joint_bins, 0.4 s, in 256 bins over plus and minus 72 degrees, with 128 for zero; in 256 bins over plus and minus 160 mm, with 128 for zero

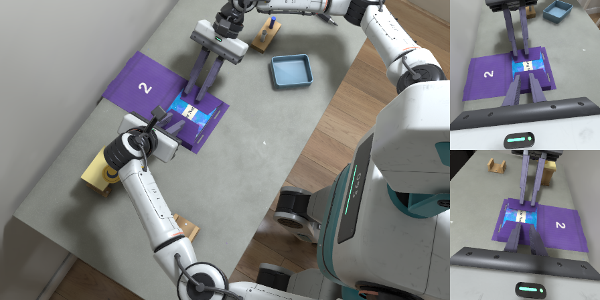R joints 47 58 -45 91 -74 68 -57, 517 -210 834, 18 70 -69, 97 -25 1, 24. L joints 81 5 -85 50 -61 68 -68, 539 -114 838, -17 -65 -74, -97 25 0, 24. Torso joints 270. Base. Camera 380 318 1940, 2 -34 -94, -95 -29 9

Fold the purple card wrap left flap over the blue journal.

128 128 128 128 128 128 128 48 133 146 116 172 112 95 181 90 128 128 128 128
